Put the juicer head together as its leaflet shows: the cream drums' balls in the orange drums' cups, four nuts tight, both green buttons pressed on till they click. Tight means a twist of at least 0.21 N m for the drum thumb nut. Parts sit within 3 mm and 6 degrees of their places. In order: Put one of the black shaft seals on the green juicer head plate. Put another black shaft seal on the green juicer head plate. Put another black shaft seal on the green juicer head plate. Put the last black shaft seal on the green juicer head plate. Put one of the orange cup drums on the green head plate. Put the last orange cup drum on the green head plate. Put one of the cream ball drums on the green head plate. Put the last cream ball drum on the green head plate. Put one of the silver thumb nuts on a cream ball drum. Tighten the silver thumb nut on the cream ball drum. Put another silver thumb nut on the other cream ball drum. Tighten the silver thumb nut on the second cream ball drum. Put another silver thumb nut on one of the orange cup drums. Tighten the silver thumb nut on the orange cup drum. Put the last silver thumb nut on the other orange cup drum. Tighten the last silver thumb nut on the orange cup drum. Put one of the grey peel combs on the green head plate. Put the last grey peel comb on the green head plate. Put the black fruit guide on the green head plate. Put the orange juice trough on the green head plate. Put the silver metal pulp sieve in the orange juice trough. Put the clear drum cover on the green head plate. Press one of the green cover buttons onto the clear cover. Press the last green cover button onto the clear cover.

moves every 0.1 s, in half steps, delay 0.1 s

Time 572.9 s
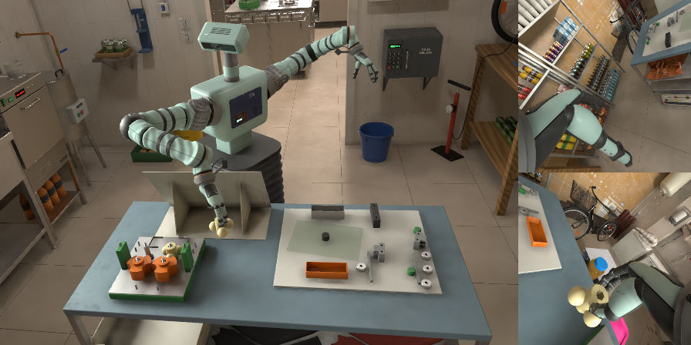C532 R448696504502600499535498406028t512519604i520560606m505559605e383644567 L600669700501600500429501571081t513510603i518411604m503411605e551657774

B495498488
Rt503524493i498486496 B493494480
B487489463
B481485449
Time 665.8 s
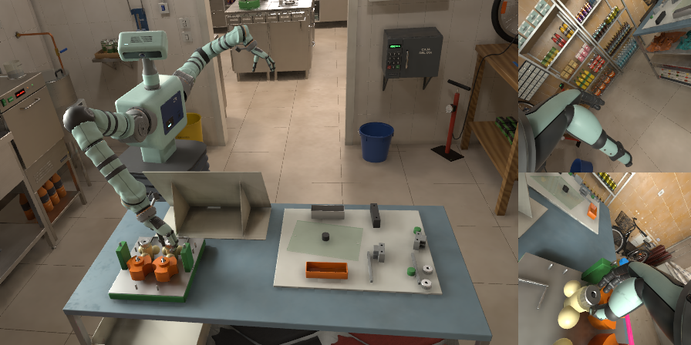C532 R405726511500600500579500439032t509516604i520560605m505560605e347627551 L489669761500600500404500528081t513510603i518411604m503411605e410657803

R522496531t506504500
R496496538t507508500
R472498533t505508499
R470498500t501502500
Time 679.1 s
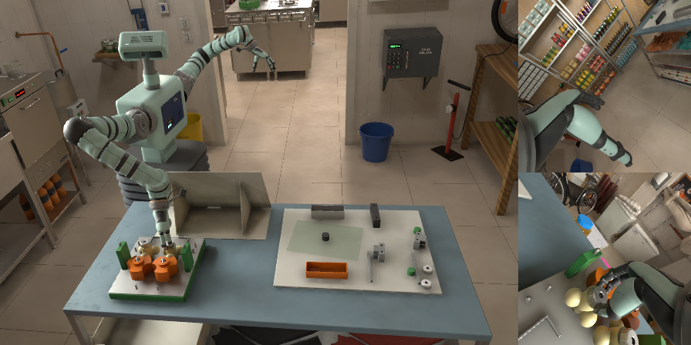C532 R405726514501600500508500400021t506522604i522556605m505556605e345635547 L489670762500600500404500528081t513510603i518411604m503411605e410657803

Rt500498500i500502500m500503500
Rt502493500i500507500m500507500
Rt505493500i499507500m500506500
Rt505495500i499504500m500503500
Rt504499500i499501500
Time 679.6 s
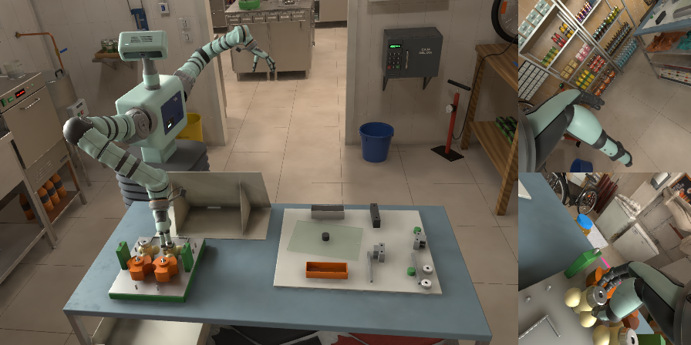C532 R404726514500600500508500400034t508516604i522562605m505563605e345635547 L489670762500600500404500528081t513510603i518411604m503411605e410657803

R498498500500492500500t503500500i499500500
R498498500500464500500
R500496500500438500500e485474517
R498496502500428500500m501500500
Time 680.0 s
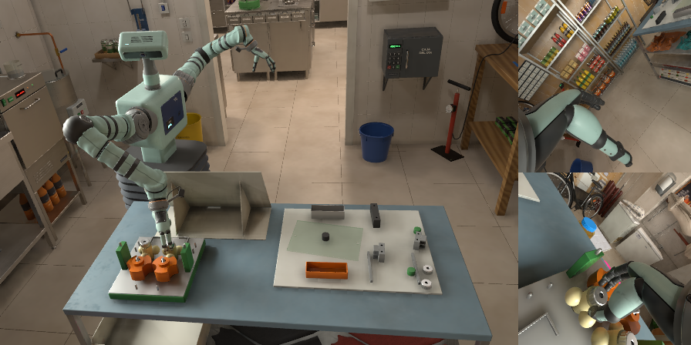C532 R405726514500600500520500402036t512515604i520564605m505563605e345633548 L489670761500600500404500528081t513510603i518411604m503411605e410657803

R496496502500436500500
R496496500500462500500
hold
hold
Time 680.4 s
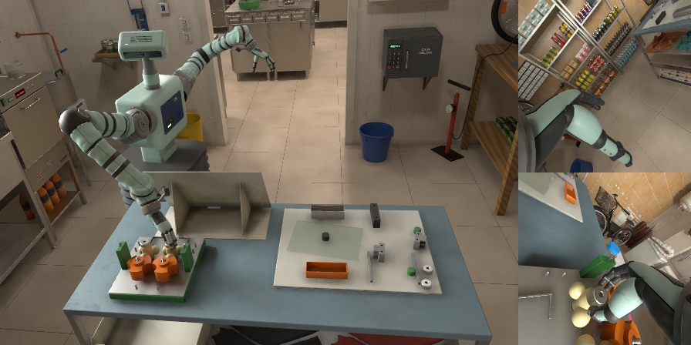C532 R404726514500600499558500418036t512515604i520564605m506563605e343629551 L489670762500600500404500528081t513510603i518411604m503411605e410657803

Rt500504500i500496500m500497500
Rt500505500i500495500m500495500
Ri500495500
Rt500504500i500495500m500496500
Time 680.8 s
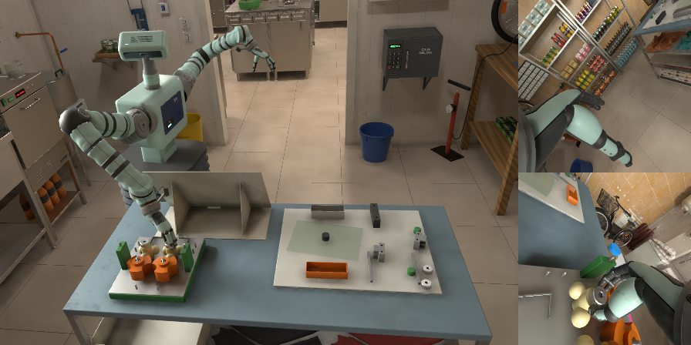C532 R404726514500600500560500420033t512516604i520562605m506562605e343629551 L489670762500600500404500528081t513510603i518411604m503411605e410657803

Rt500503500i500495500m500495500
Rt500503500i500499500
R500498502500506498500t501500500i500498500m499500500
R500498502500524498500t501513497i499493498m499495498
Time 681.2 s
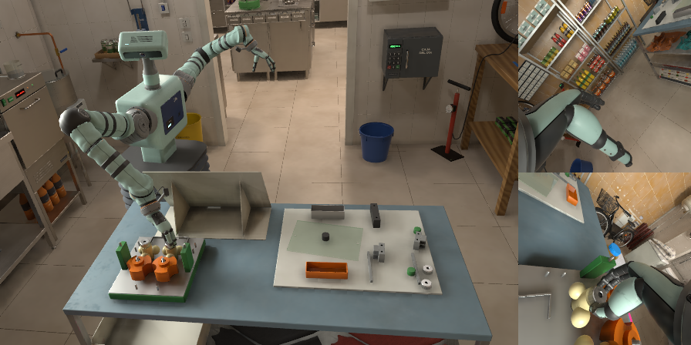C532 R404726514500600500560500420025t512520604i520557606m506556605e343629551 L489670762500600500404500528081t513510603i518411604m503411605e410657803

R498498502500542500500t502522493i498488496m499491496
R498498500500548500500t503526491i498486496m500488495
R498498500500548500500t504525491i498486496m500488495
R498496500500548500500t506527489i497486495m500487494
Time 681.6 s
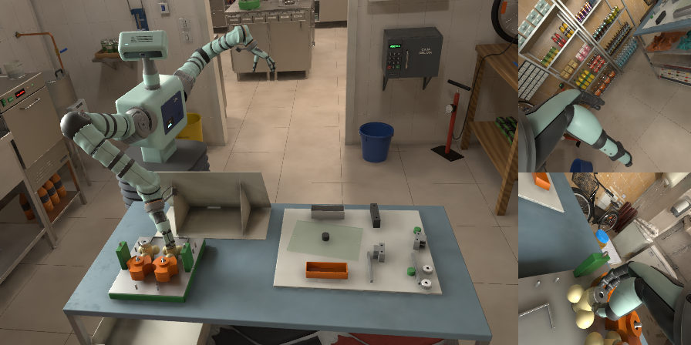C532 R405726514501600500532499405021t509522604i521555605m505556605e343631550 L489670762500600500404500528081t513510603i518411604m503411605e410657803

R498496500500544500500t509529488i497486495m499486494
R496498500500526500500
Rt513528489
Rt514528488
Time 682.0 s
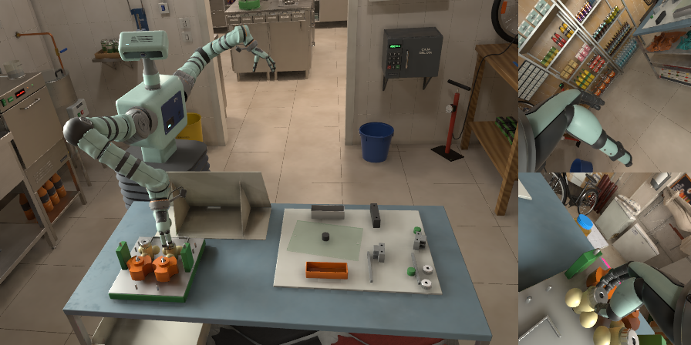C532 R405726514501600500508500400019t506523603i521554605m506556605e345635547 L490670762500600500404500528081t513510603i518411604m503411605e410657803

hold
Rt509519494i497490497m499491496
R498496500t502504499i499498499m500498499
Rt499499500i500501500m500501500
Rt500499500i500501500m500502500
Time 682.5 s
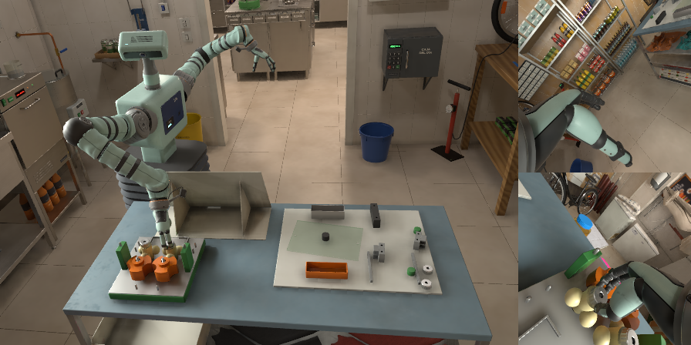C532 R405726514501600500508500400021t506522603i521556605m505556605e345635547 L489670762500600500404500528081t513510603i518411604m503411605e410657803

Rt500498500i500502500m500502500
Rt501498500i500502500m500503500
Rt502493500i500507500m500506500
Rt505494501i499506500
Rt505496501i499504500
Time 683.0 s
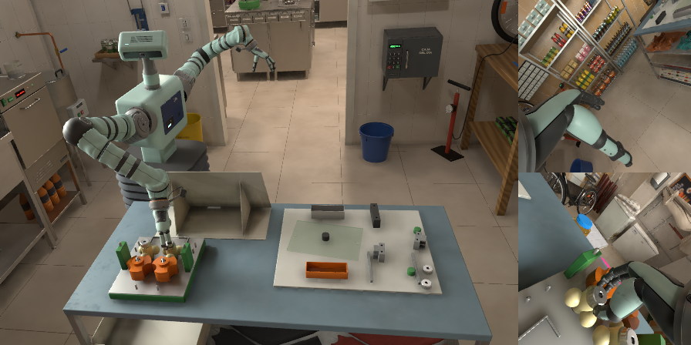C532 R405726514501600500508500400028t506519603i521559605m505560605e345635547 L489670762500600500404500528081t513510603i518411604m503411605e410657803

Rt504499501m500501501
Rt503500500
hold
hold
R498474500
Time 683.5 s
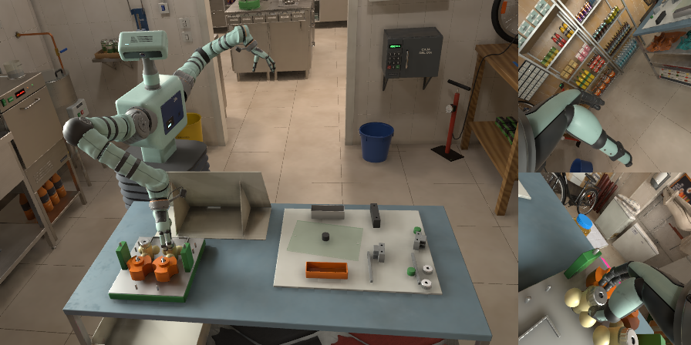C532 R405726514501600500508500400036t512515604i520563605m505563606e345635547 L489670762500600500404500528081t513510603i518411604m503411605e410657803

R498448500500498500500
R500426502500496500500
R504412502500494500500t500499500i500502500m500502499
R526412505500492500500
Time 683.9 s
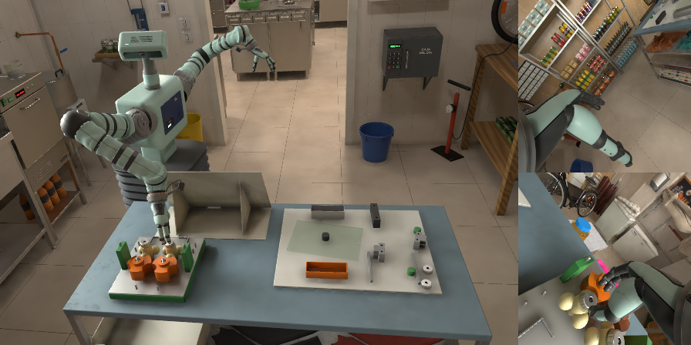C532 R405716514501600500509499400036t512515604i520563605m505563606e343629551 L489670761500600500404500528081t513510603i518411604m503411605e410657803

R552424507500492500500m500502500
R576448508502492500500
R592470509502492500500
R598482509500492500500
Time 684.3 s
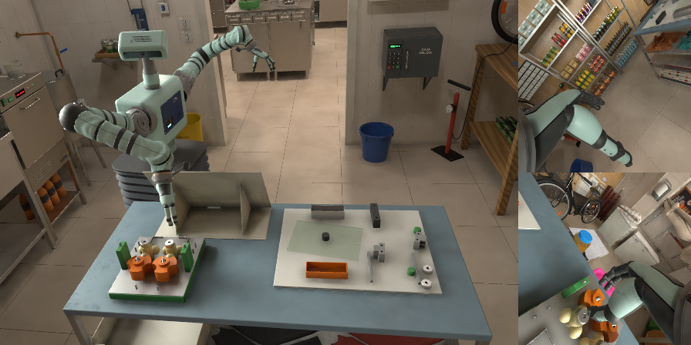C532 R413701515501600499515499401038t512514604i520565605m505565605e344627552 L489670762500600500404500528081t513510603i518411604m503411605e410657803

R596486509498492500500e555626439
R590488509500492498500
R585488513500492498500
R571498512498492500500
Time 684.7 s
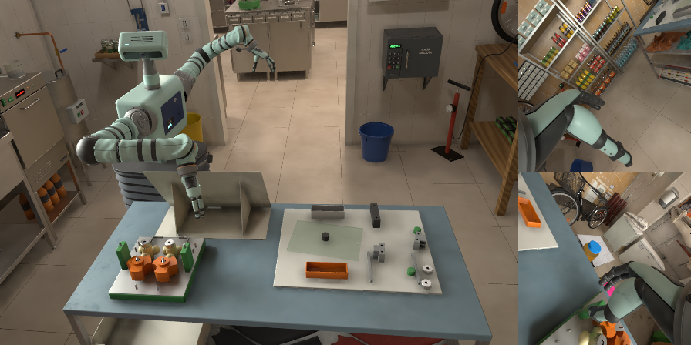C532 R434697517500600500520500402038t512514604i520565605m505565605e356651540 L489670761500600500404500528081t513510603i518411604m503411605e410657803

R557510511
R534518506498496498500e532516498
R514520503e512502499
R502512500e504502500
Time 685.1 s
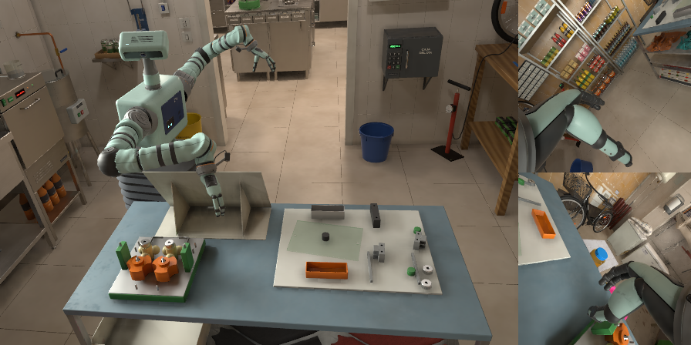C532 R449699520500600500525500403038t512514604i520565605m505565605e368660538 L490670762500600500404500528081t513510603i518411604m503411605e410657803

R498504500
hold
hold
hold
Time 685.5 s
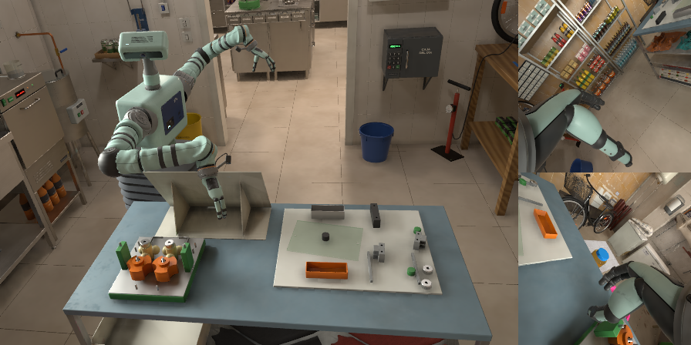C532 R450701520501600500526500403038t512514604i520565605m505565605e368660538 L489670762500600500404500528081t513510603i518411604m503411605e410657803

B503501499
B510503498
B517506496
B523508494
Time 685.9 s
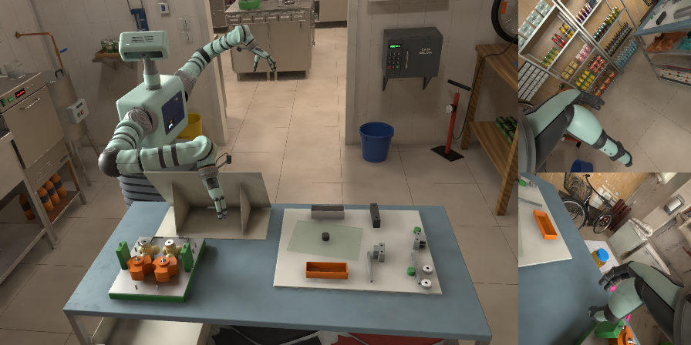C532 R451701519501600500525500403038t512514604i520565605m505565605e370660538 L491669761501600500404501529081t513510603i518411604m503411605e412657803

B530510493
B536513491
B542514490
B547516489
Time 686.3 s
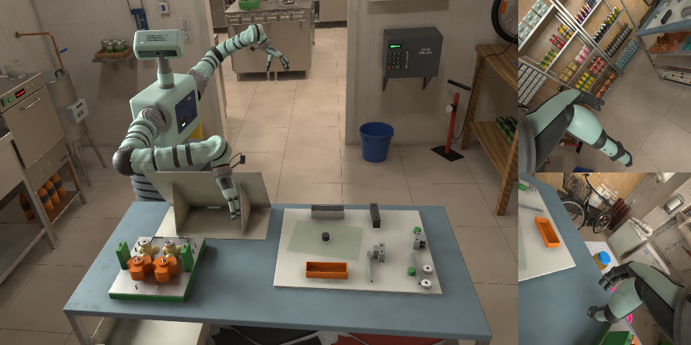C532 R461701518501600500523500403038t512514604i520565605m505565605e380660539 L506669759500600500405501531081t513510603i518411604m503411605e429657802

B552518487
B556519486
B560519486
R502498500 B563521485
